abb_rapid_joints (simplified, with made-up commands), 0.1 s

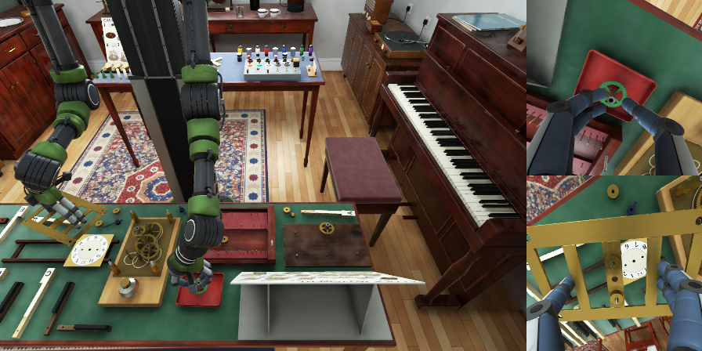R joints -8 2 92 -36 -112 -67, 446 -229 948, 0 0 -100, 40 92 0, 109, tips 0 -63 146, 12 63 147, -12 63 147. L joints 4 31 37 41 -64 87, 628 202 869, -1 5 -100, 32 -95 -5, 21, tips 0 19 145, 12 -18 146, -12 -18 146. Torso joints 817. Base. Camera 980 401 1655, -71 0 -71, 1 100 -1
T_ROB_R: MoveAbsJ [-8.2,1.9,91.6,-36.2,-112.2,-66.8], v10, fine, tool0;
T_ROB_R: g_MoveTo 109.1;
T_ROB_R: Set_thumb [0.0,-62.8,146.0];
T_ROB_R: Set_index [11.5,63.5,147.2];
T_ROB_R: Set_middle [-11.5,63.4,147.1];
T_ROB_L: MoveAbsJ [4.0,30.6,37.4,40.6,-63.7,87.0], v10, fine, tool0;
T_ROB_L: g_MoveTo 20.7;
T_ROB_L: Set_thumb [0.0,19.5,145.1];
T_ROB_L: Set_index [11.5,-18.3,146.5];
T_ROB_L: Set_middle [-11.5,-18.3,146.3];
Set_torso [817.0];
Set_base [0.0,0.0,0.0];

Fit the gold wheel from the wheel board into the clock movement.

T_ROB_R: MoveAbsJ [-8.1,1.8,91.8,-36.2,-112.3,-67.0], v10, fine, tool0;
T_ROB_R: g_MoveTo 94.2;
T_ROB_R: Set_thumb [0.0,-28.5,147.0];
T_ROB_R: Set_index [11.5,36.6,149.2];
T_ROB_R: Set_middle [-11.5,35.6,149.2];
T_ROB_L: MoveAbsJ [4.0,27.1,48.2,38.5,-69.4,92.1], v500, fine, tool0;
T_ROB_L: g_MoveTo 17.6;
T_ROB_L: Set_thumb [0.0,16.5,144.1];
T_ROB_L: Set_index [11.5,-15.3,145.5];
T_ROB_L: Set_middle [-11.5,-16.3,145.3];
Set_base [0.0,0.1,0.0];
